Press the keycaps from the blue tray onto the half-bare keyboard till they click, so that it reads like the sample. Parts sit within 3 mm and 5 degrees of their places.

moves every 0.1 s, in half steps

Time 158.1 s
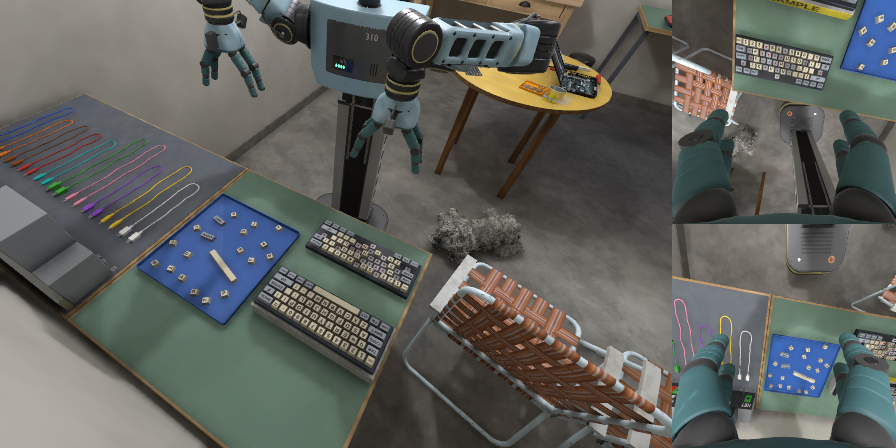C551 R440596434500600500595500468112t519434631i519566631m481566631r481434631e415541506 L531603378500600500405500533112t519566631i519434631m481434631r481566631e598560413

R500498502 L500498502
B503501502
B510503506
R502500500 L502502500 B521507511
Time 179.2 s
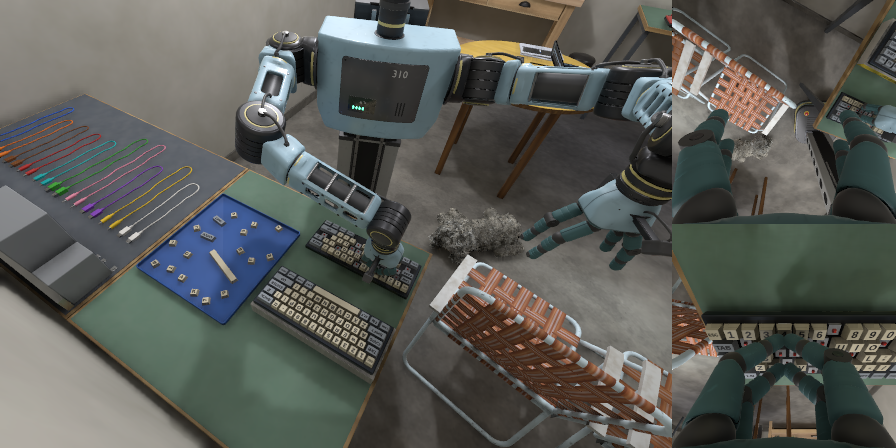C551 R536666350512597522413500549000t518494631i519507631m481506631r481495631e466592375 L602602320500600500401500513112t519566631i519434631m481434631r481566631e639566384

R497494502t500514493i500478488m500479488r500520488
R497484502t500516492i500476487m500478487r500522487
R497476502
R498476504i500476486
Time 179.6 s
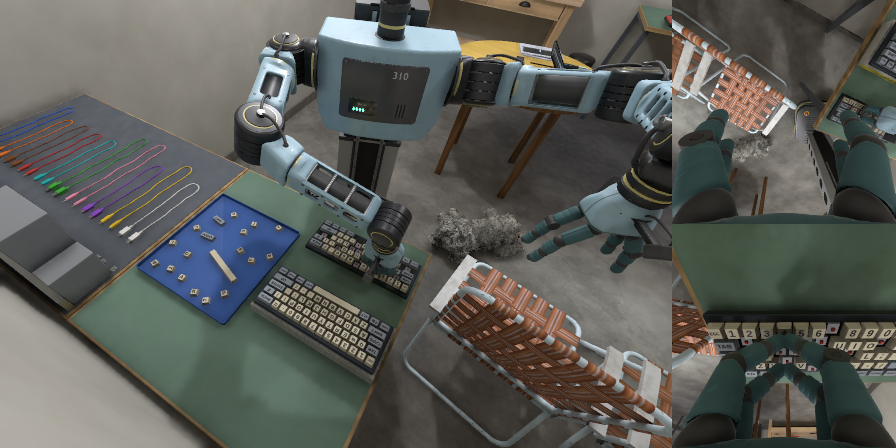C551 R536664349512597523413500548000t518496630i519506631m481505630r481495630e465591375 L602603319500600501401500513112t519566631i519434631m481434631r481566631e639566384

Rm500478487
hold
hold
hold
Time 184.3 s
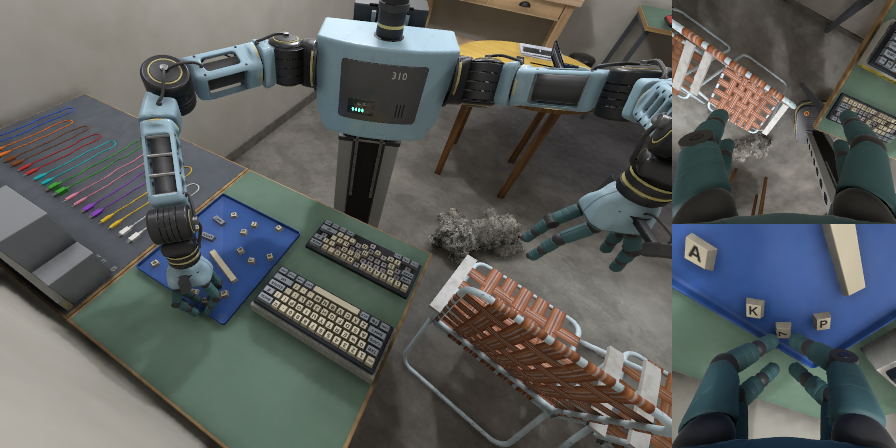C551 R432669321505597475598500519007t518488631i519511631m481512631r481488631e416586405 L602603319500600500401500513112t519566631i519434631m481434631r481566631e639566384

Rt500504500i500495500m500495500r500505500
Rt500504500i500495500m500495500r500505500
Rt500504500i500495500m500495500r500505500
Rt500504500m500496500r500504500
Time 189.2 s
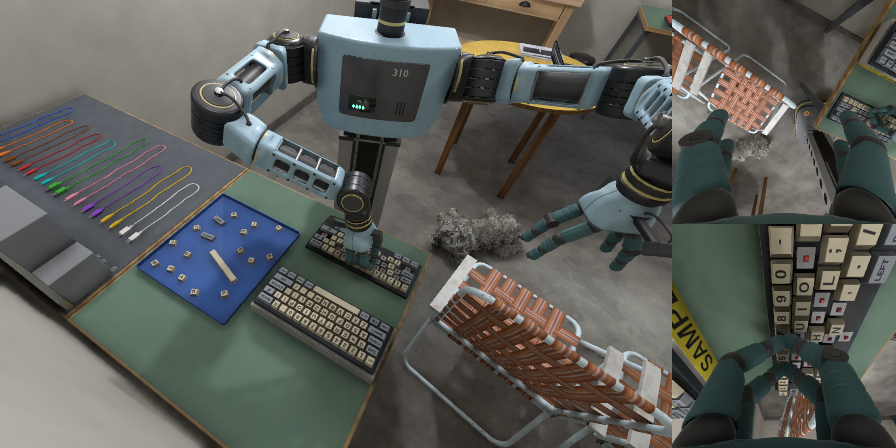C551 R526666351521597488549500587000t518495629i519505631m481505631r481495631e446585380 L602603320500600500401500513112t519566631i519434631m481434631r481566631e639565384

R497486502
R497478502
R498478504
hold
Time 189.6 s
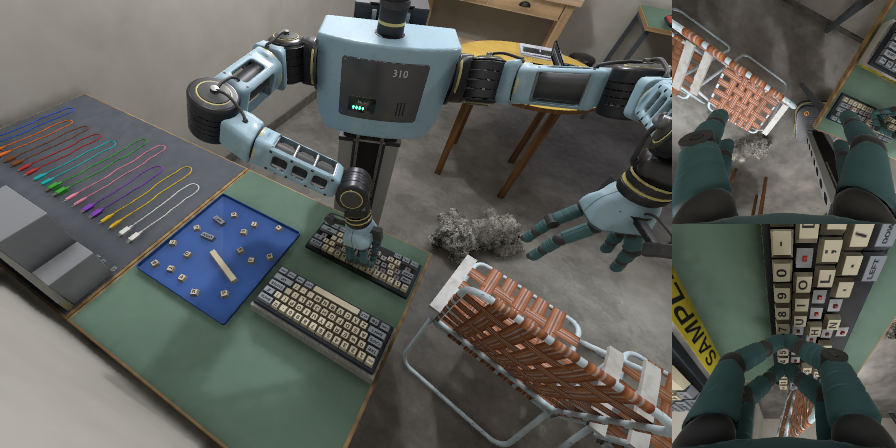C551 R525663351522597488549500587000t518495630i519505631m481505631r481495631e445584381 L602603319500600500401500513112t519566631i519434631m481434631r481566631e639565384

R499496503
hold
hold
hold
Rt500508496i500485492m500485492r500515492
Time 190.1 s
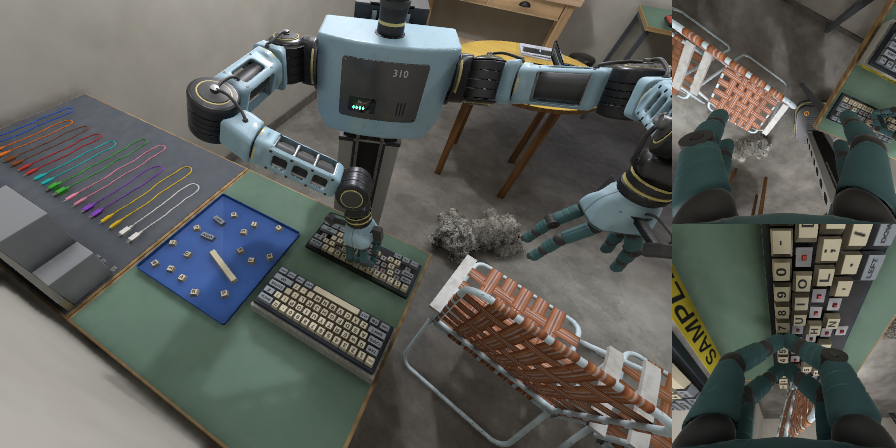C551 R526663351522597488549500587000t518495630i519505631m481505631r481495631e445584381 L602603319500600500401500513112t519566631i519434631m481434631r481566631e639565384

R498500504t500501500i500495498m500496498r500505498
R497500502t500500499i500496498m500497498r500503498
R497500502t500500499i500497498m500497498
Rt500501499
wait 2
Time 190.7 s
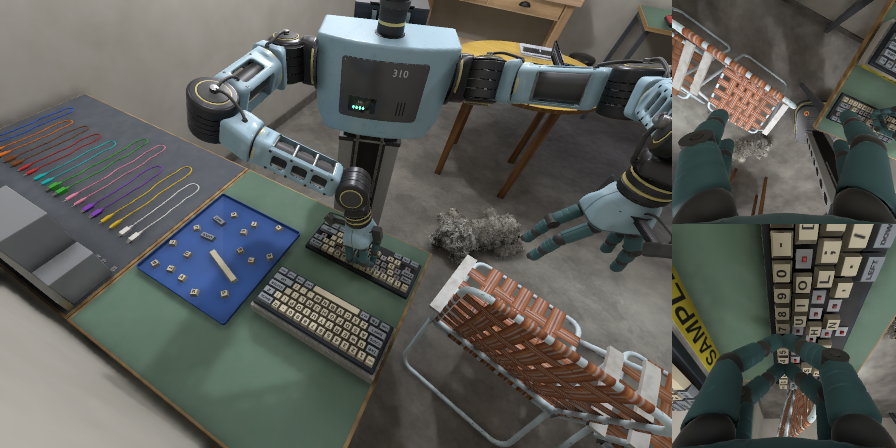C551 R525663351522597488549500587000t518492630i519505631m481507631r481494631e444584381 L602603319500600500401500513112t519566631i519434631m481434631r481566631e639565384

R485492509499504498500t500501500i500498499m500498499r500502499
R466486517499510498500t500497501i500504500m500503500r500497500
R430484531500518500500t500493501i500509500m500508500r500491500
R400484543500526500500t500492500i500511500m500510500r500490500e418482553
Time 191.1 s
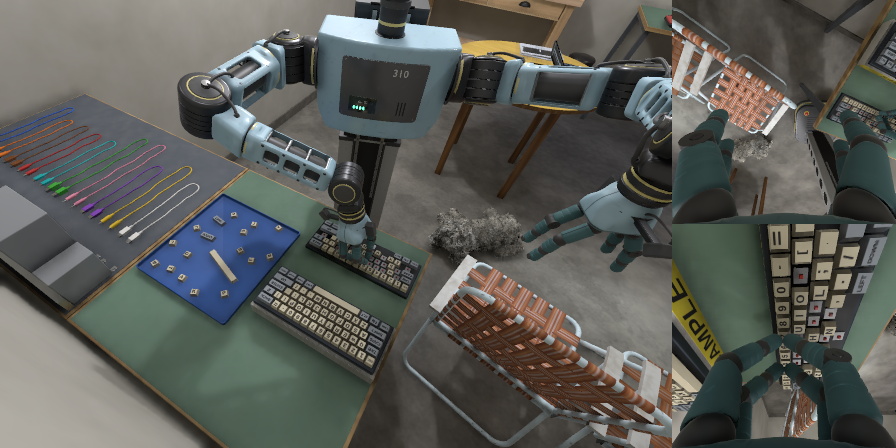C551 R520661353522597486554500584003t518489631i519508631m481509631r481491631e439583384 L602603319500600500401500513112t519566631i519434631m481434631r481566631e639565384

R373488557500532500500t500494500i500508500m500507500e396480578
R357490565500536500500r500496500e384484605
R345494569501538502500t500500501r500499500
R344496570501540502500t500501500
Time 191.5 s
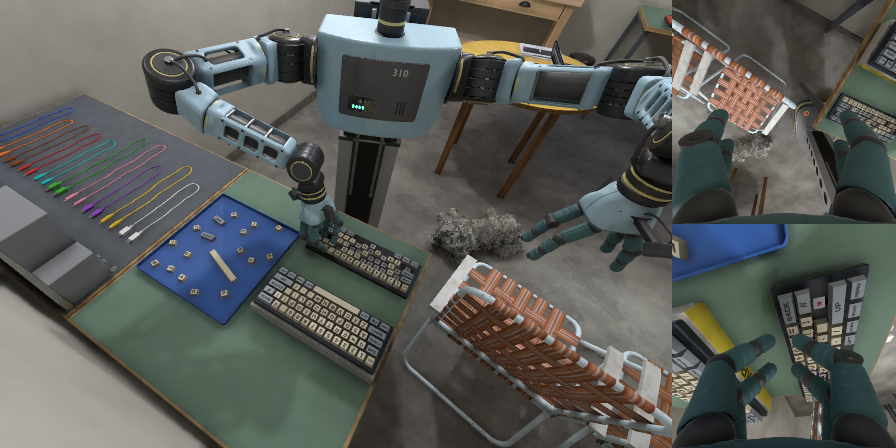C551 R496659363519596481570500571016t518484631i519516631m481516631r481484631e418580401 L602603319500600500401500513112t519566631i519434631m481434631r481566631e639565384

R344500570501540502500t500501500i500499500
R344502570501540502500m500499500r500501500
R344504570501540502500t500501500
R345506572503540501500e489540718
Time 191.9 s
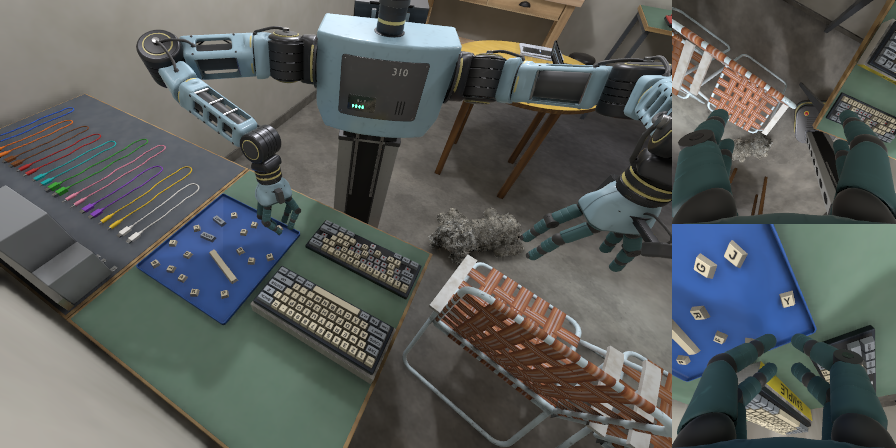C551 R468659375514596477585500552014t518485631i519515631m481516631r481484631e404584436 L602603319500600501401500513112t519566631i519434631m481434631r481566631e639565384

R345510572503542501500r500501500e520542708
R350512569501540502500e543536687
R374514559502534503500e546524639
R403516545502526503500
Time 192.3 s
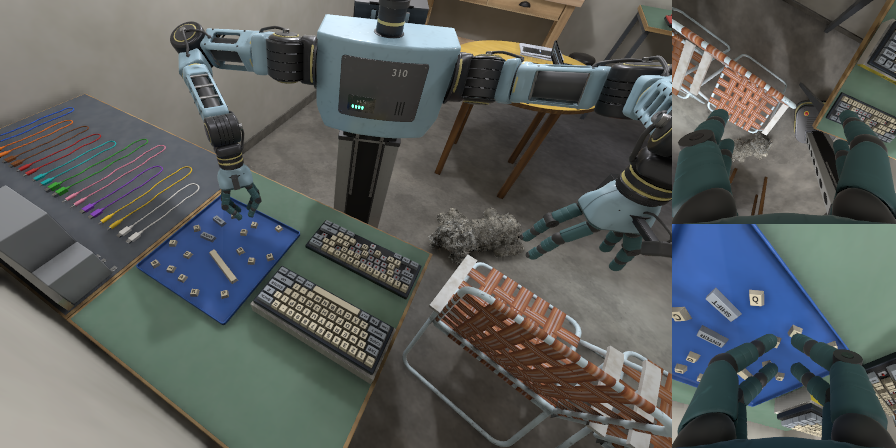C551 R442661387509596475595499531013t518485631i519515631m481515631r481485631e410591470 L602602320500600500401500513112t519566631i519434631m481434631r481566631e639565384

R440514528502516503500
R467512515
R487512506501504502500
R496512498
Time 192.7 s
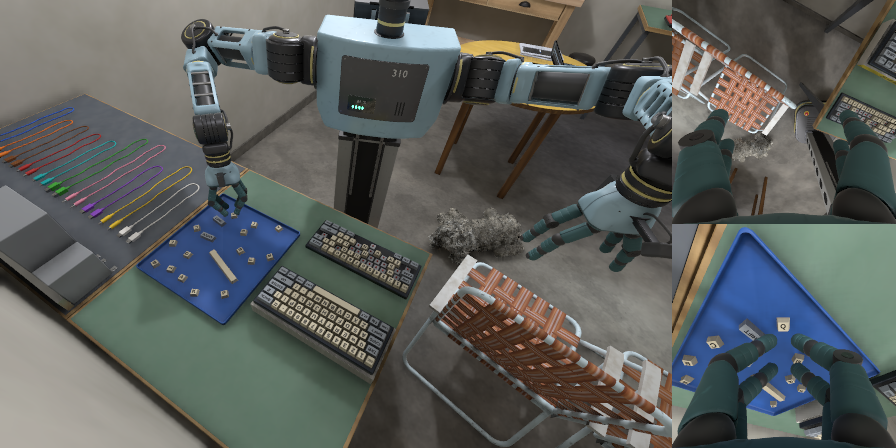C551 R434663390506597475597500524013t518485631i519515631m481515631r481485631e413591476 L602603319500600500401500513112t519566631i519434631m481434631r481566631e639565384

R500512496
R502510496
hold
hold
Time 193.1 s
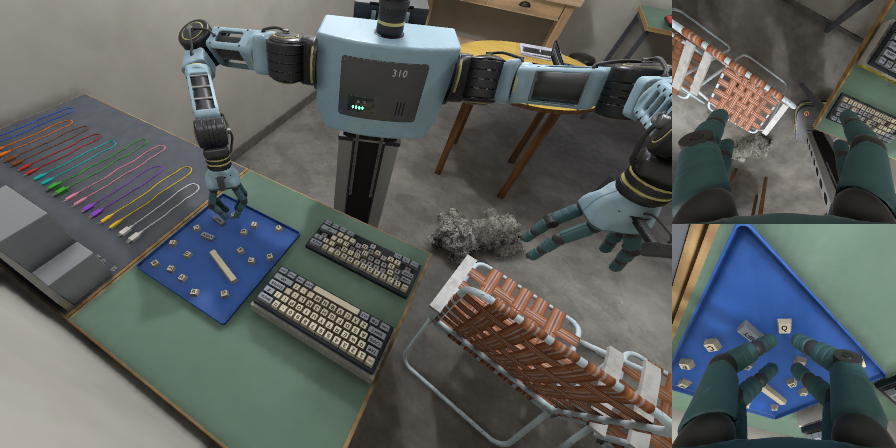C551 R434665389506597475597500523013t518485631i519515631m481515631r481485631e412591474 L602603319500600500401500513112t519566631i519434631m481434631r481566631e639565384

hold
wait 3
R502498499
hold
hold
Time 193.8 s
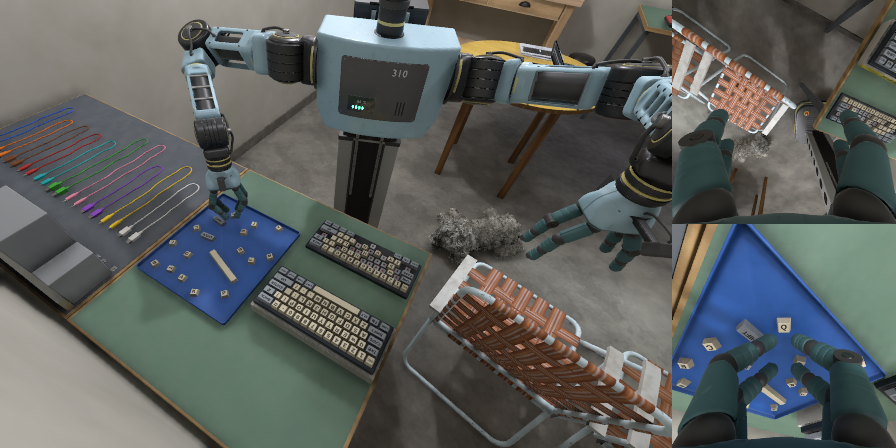C551 R434665389506597475597500523013t518485631i519515631m481515631r481485631e411591473 L602603319500600500401500513112t519566631i519434631m481434631r481566631e639565384

R501500502
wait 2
R501510502
R500518500
R500520500e492490486
